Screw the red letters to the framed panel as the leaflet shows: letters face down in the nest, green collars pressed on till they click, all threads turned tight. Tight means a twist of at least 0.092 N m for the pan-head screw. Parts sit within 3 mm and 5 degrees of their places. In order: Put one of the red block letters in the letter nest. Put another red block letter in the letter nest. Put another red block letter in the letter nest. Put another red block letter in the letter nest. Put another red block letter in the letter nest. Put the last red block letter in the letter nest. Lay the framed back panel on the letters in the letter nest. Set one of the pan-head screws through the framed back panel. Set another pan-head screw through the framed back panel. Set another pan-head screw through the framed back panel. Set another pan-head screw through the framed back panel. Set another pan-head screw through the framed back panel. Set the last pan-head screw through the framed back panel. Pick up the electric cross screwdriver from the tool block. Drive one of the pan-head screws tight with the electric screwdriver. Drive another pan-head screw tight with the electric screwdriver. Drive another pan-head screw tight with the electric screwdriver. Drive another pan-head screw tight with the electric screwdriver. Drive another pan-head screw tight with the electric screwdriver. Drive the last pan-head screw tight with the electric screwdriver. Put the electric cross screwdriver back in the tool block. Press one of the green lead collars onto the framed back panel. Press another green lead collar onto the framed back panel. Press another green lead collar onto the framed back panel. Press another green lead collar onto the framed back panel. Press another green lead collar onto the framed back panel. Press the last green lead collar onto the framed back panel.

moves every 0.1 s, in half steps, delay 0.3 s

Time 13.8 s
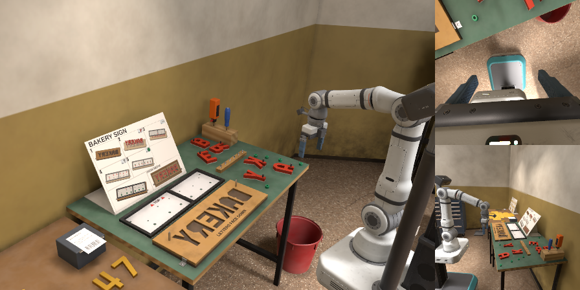C527 R604689606500600500575500566110e656608532

hold
B503500500
B510500500
B521500501
B531500502
B539500503
B546500504
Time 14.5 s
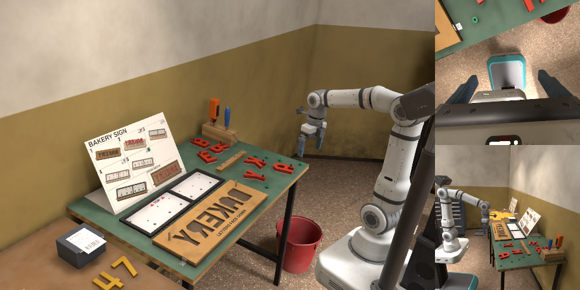C527 R600689610500600500575500566110e653608535

B551500504
B554501505
B553501506
B551501506
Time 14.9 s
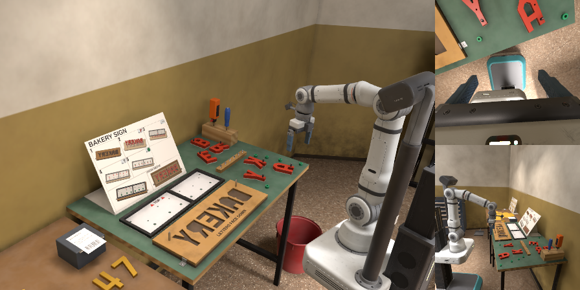C527 R589689622500600500575500566110e642608548

B545501504
B538501503
B528501502
B517502500
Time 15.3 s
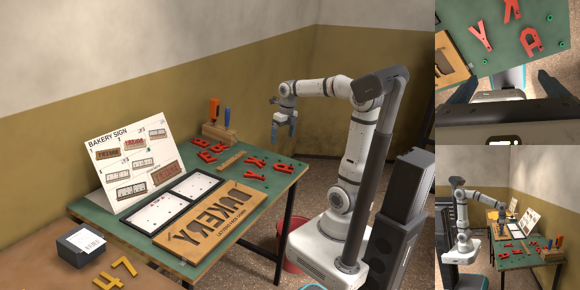C527 R574689638500600499574500567110e628608563

hold
hold
hold
hold
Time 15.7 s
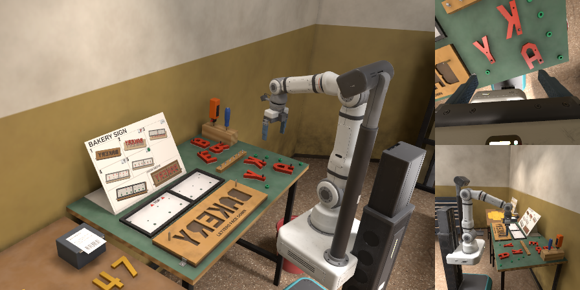C527 R570689642500600500574500567110e623608569

hold
hold
R510518506500494500464 B500500500
R519538512500486500500
R534566521500476500500
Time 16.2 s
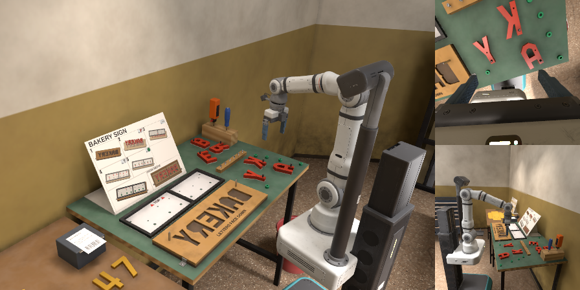C527 R570689642500600500574500567110e623608569

R543582525500470500500
R552598529500464500500
R553606533502462500500
R550600532502464500500
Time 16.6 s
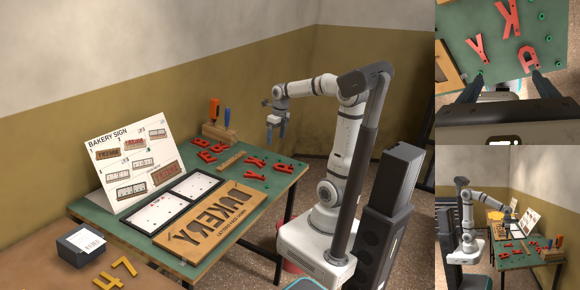C527 R576700646500600499563500577080e622608572

R543586527502468500500
R533562519502476500500
R523542513502484500500
R512522508
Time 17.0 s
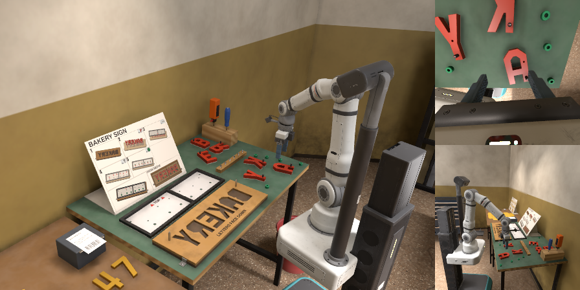C527 R586722653500600500540500592074e618609582

R505508503
hold
hold
hold
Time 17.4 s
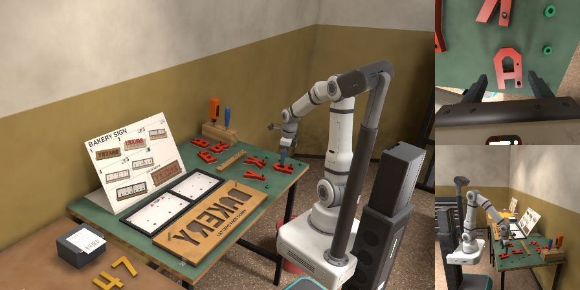C527 R588726654500600500536500593074e617610586

R500514502500498500500
R502528502
R502538502498498498500
R500538502
R500534502
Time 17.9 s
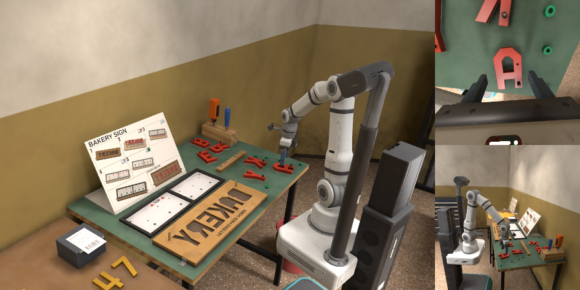C527 R589728654500600500535500594074e616610588

R500528502
R502516500
hold
hold
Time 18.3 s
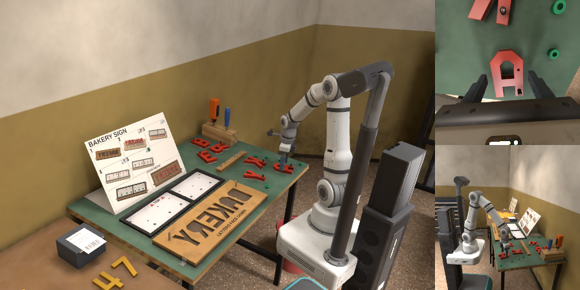C527 R589735654501600499535500594074e614611593

R500498498500500500473
hold
hold
R500500500
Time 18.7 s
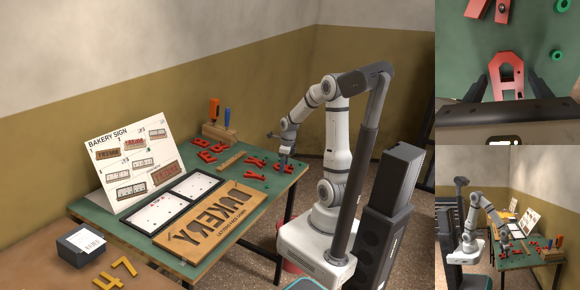C527 R589736654501600499535500594074e614612594

hold
hold
hold
hold
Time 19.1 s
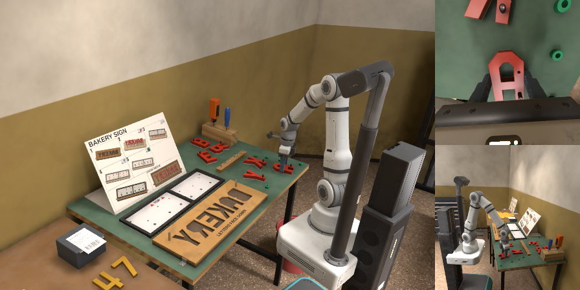C527 R589736654501600499535500594057e614612593

R500478498
R496456493
R483436469500502502500
R468434442500504500500
R451450413500506500500
R443472392500508500500
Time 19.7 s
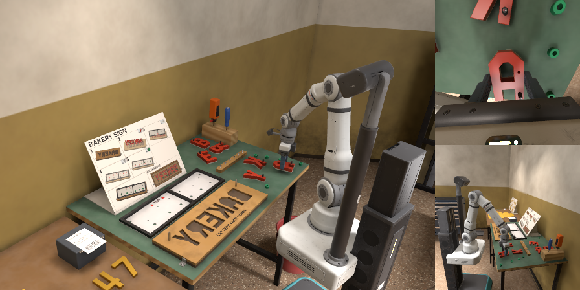C527 R587727650500600500536500593057e616610587

R435486384498508500500
R432490382498508500500
R429492385498510500500
R423496388498510502500
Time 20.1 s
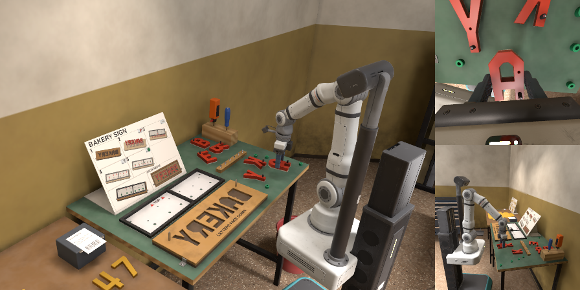C527 R577722632501600500540499592057e621608572

R416498392498510502500
R411500395498508500500
R406502400496508501500
R401504406497508503500
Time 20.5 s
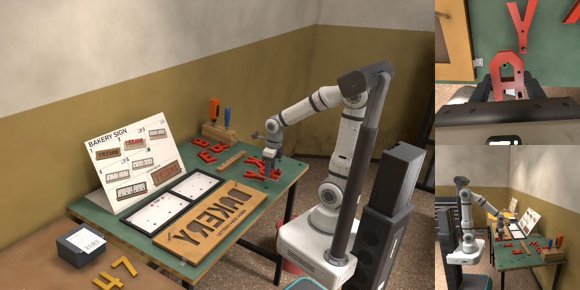C527 R562720610501600501546499589057e625608567

R397508409498510502500
R396508413498508500500
R404508419498508500500
R417508431498506500500
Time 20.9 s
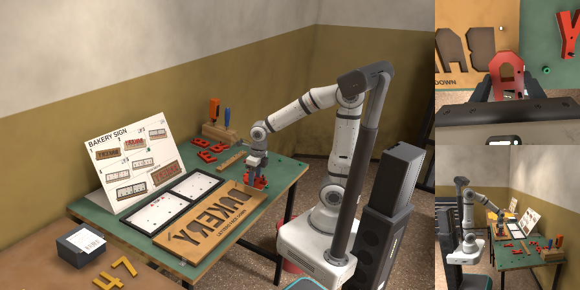C527 R543721590501600501551499586057e616608570

R437506447498506502500
R455504465
R476502483
hold
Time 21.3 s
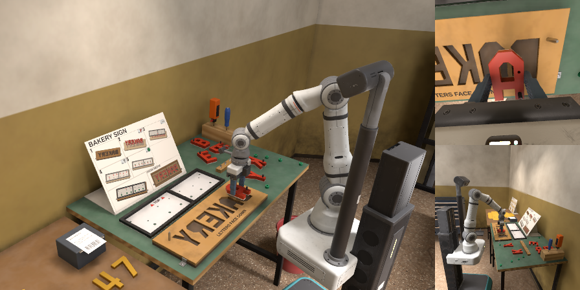C527 R527723576501600500555499584057e602610570

R498500498
hold
hold
R500512500
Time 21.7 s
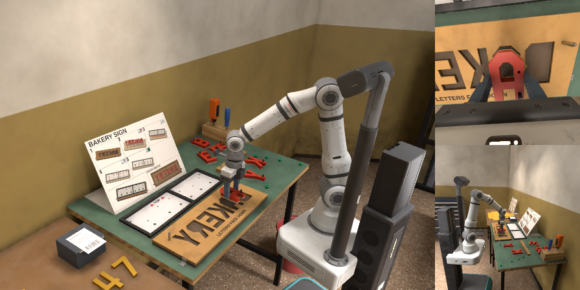C527 R524723574500600500555500583057e600611569

R500526502500500498500
R500534500
R500528500
R502516500
hold
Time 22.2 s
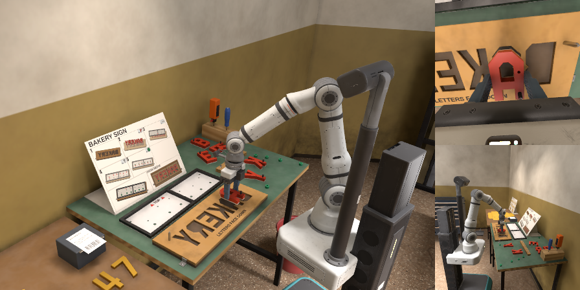C527 R524726574501600499555500583057e597611570

hold
hold
R498502500
R498506500
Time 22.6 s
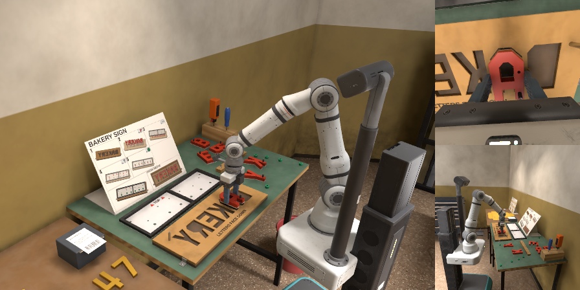C527 R524729574501600499555500583057e595612570

R498508500
R500510500
R500510500
R500510500
R500508500
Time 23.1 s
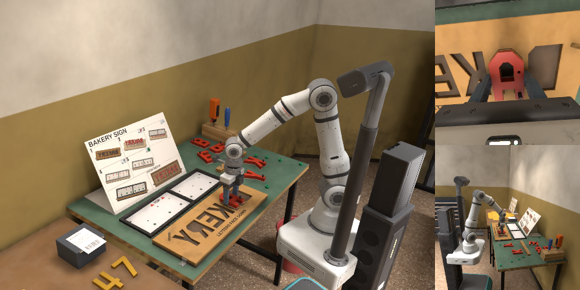C527 R523731574501600499555500583057e594612570

R500508500
R500506500
R500504500
hold
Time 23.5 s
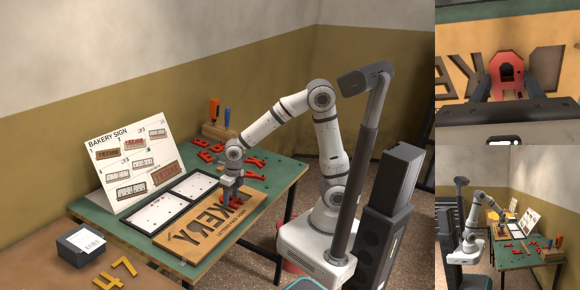C527 R523733574501600499555500583057e593613570

R500500500498500500500
R500502500498500500511
hold
hold
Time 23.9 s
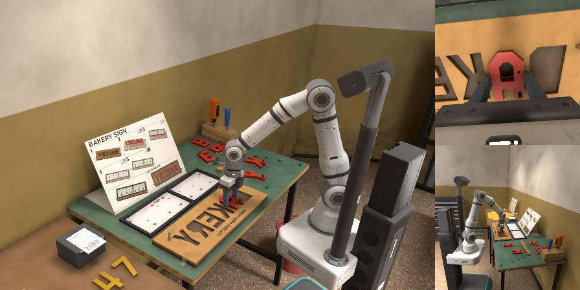C527 R523733574501600499555500583057e593613570

hold
hold
hold
R502476502
R506454509500500500466
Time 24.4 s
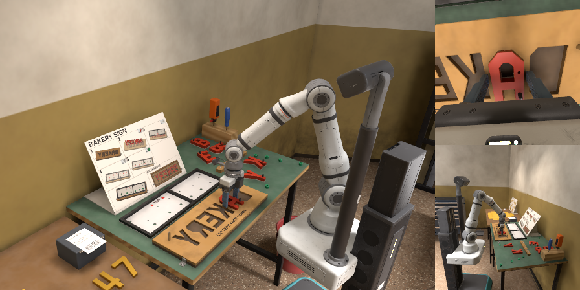C527 R523734574501600499555501583068e593613570

R522442534500498502500
R539450563500494500500
R558472591502492500500
R567496606502492500500
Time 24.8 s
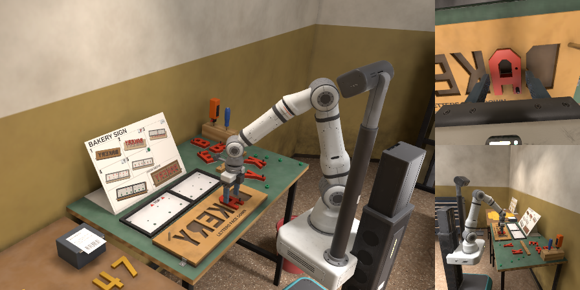C527 R525726576500600499555501584056e599611570

R573512615502492500500
R574512617502492500500
R574512617502492500500
R571512613502490500500
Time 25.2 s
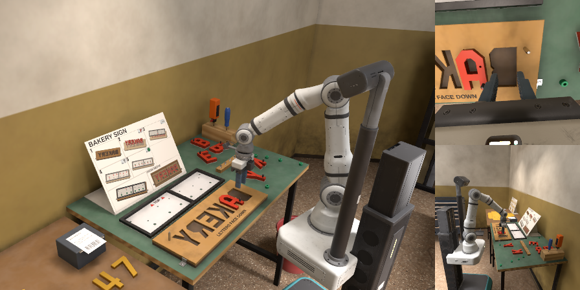C527 R539724599500600499550501587034e608609573

R567512606502492500500
R558510593502492500500
R545506570
R530506549
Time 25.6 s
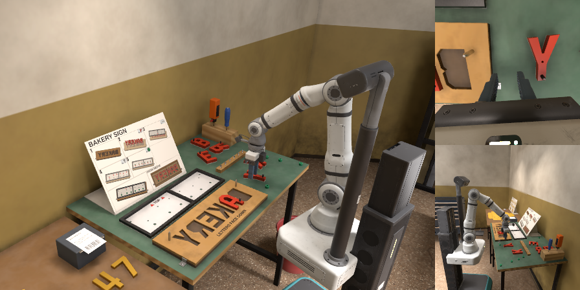C527 R551726619500600499545501589034e611609577

R516504525502498500500
hold
hold
hold
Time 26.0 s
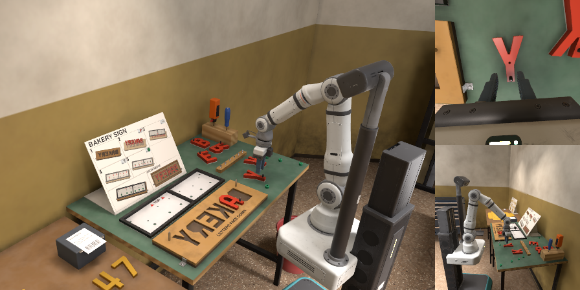C527 R558727630499600499542501591034e611609580

hold
R500520500502502498500
R502540500
R500548500500502498500
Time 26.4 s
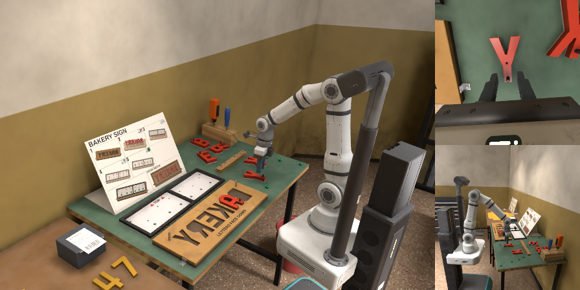C527 R558727630499600499542501591034e611609580

R500540500
R500524500
hold
hold
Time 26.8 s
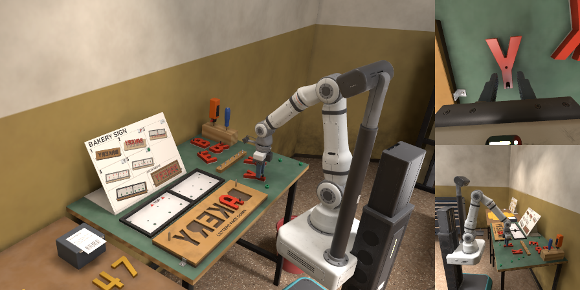C527 R558735630501600500544500590034e606611585

R502498500500500500475
R500500500
hold
hold
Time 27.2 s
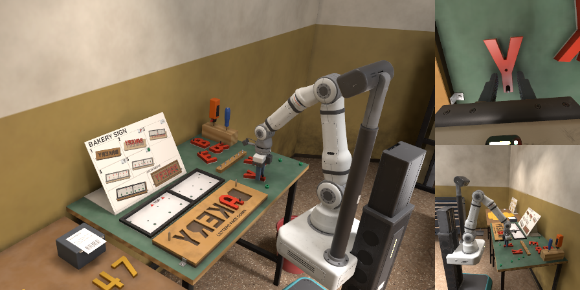C527 R558736630501600500544500590032e606611585

hold
hold
hold
hold
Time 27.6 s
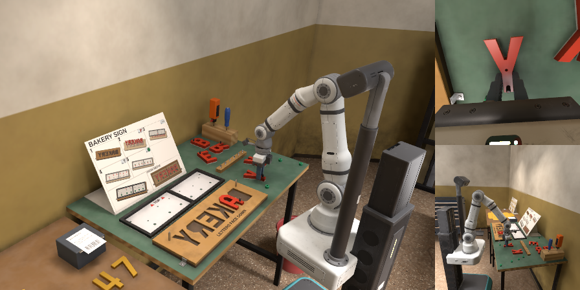C527 R558736630501600500544500590017e606611585

R500476498
R497450495
R486424476
R470418451500502500500
R451440419500504500500
R437470393
R428492381498504500500
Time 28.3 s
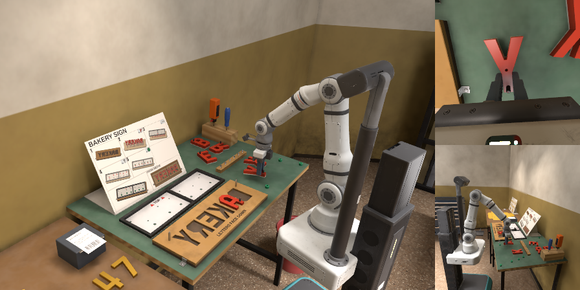C527 R556726627501600500544500590017e613609578

R425496380
R427498377498504500500
R425498378498504500500
R425498378498504500500
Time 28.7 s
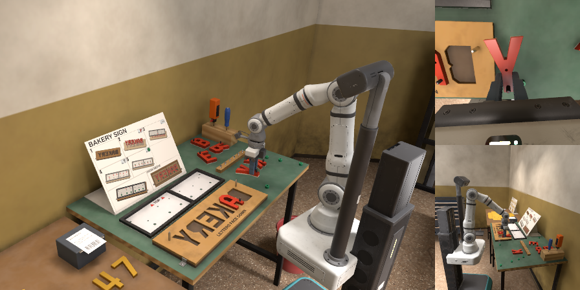C527 R544720606501600501546499589017e613608573

R425498378498504502500
R427498377498504502500
R427498377498504500500
R425500378498504500500
